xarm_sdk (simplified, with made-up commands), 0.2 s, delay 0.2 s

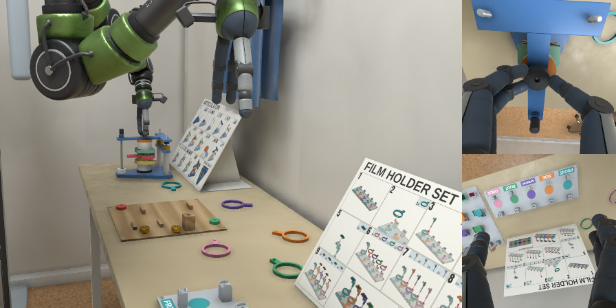R 301 -469 401, 0 1 -100, 14 99 1, 126, tips 0 -75 146, 12 74 147, -12 74 147. L 374 637 162, 1 2 -100, -4 -100 -3, 24, tips 0 20 144, 12 -21 146, -12 -21 146. Base. Camera 47 -1145 481, 34 91 -22, 94 -34 3
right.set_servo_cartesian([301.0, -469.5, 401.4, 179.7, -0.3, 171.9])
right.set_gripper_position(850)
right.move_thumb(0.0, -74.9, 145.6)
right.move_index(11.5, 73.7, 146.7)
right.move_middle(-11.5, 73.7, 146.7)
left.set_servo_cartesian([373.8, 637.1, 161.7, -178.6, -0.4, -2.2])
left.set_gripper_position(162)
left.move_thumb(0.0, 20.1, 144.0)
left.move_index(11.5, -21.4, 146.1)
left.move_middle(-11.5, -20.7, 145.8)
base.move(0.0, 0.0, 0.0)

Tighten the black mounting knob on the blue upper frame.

right.set_servo_cartesian([301.5, -468.8, 401.6, 179.7, -0.3, 171.9])
right.move_thumb(0.0, -74.8, 145.6)
right.move_index(11.5, 73.6, 146.8)
right.move_middle(-11.5, 73.6, 146.8)
left.set_servo_cartesian([370.1, 638.1, 159.5, -179.3, 0.1, -58.4])
left.set_gripper_position(65)
left.move_thumb(0.0, -1.2, 135.1)
left.move_index(11.5, -2.0, 139.2)
left.move_middle(-11.5, -2.8, 139.8)
